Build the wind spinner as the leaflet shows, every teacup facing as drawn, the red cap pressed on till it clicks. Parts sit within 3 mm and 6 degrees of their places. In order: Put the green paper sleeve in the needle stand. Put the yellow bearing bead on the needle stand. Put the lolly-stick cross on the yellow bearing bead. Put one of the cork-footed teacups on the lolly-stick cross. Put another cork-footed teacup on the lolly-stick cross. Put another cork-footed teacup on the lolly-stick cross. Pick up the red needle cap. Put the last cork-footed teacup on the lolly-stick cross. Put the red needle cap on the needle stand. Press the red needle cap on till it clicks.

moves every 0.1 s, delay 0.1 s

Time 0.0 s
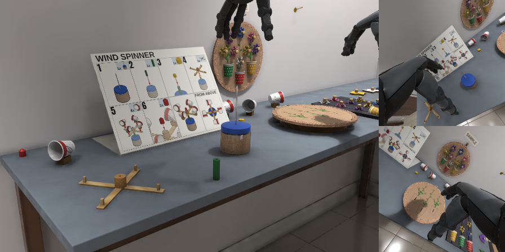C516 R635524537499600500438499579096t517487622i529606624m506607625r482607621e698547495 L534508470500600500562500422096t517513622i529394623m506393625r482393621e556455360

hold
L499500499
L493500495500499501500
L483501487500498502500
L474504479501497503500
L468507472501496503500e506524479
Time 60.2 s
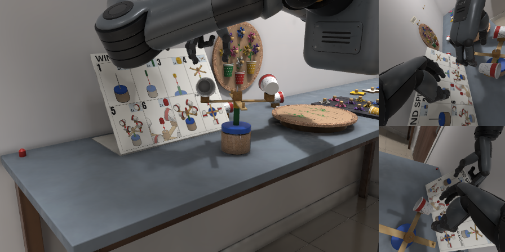C516 R516522504504600500401504511063t516507623i527587625m506587624r487540567e615496545 L479517509500600500451500413033t517478623i526428624m506428624r487459567e475505409

R534489557500517500500
R535493557500517500500
R535495557500516500500
R535498557500516500500
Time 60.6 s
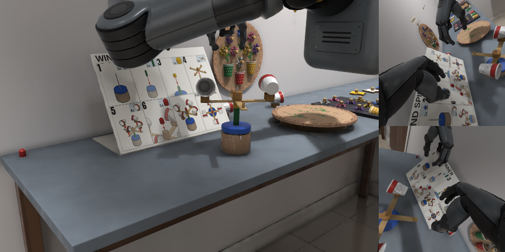C516 R531516528503600499407504535063t516507623i527587625m506587624r487540567e635493548 L479517509500600500451500413033t517478623i526428624m506428624r487459567e475505409

R535501557501517500500
R535503557501517500500e538492493
R534505557501517501500e534491492
R534507556501516500500
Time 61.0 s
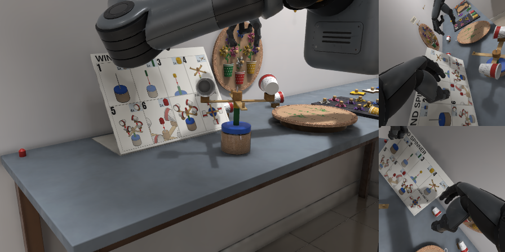C516 R546516554503600499418503558063t516507623i527587625m506587624r487540567e653490546 L479517509500600500451500413033t517478623i526428624m506428624r487459567e475505409

R535510556501516500500
R534512555501516500500
R534515555501517500500
R533518554500516501500
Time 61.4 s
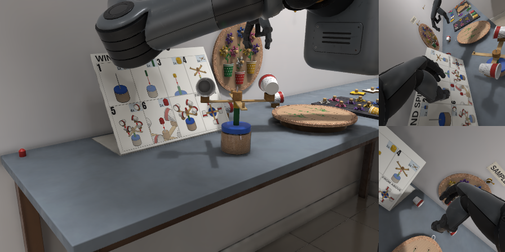C516 R561520578502600499435502576063t516507623i527587625m506587624r487540567e664488542 L479517509500600500451500413033t517478623i526428624m506428624r487459567e475505409

R533522554501516500500
R532525552501515500500e503503498
R531531550501515500500
R530536547501514500500
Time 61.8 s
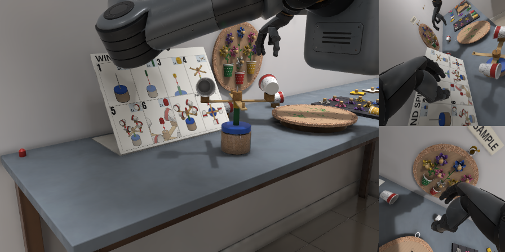C516 R575530602501600498455502589063t516507623i527587625m506587624r487540567e667489540 L479517509500600500451500413033t517478623i526428624m506428624r487459567e475505409

R525542541501512500500
R521547535502510500500
R515547525502508500500
R509543514501505500500
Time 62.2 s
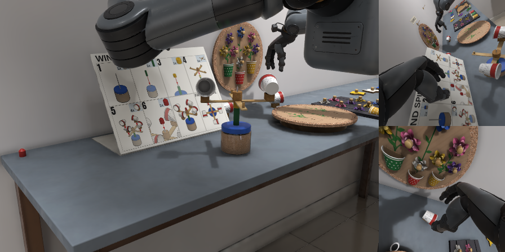C516 R586544619500600499471501596063t516507623i527587625m506587624r487540567e664496540 L479517509500600500451500413033t517478623i526428624m506428624r487459567e475505409

R503535507
R500524502
R500514500
hold
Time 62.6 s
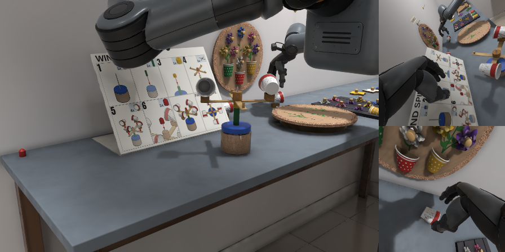C516 R590562626500600499477501597063t516507623i527587625m506587624r487540567e661503539 L479517509500600500451500413033t517478623i526428624m506428624r487459567e475505409

hold
hold
hold
R498509499
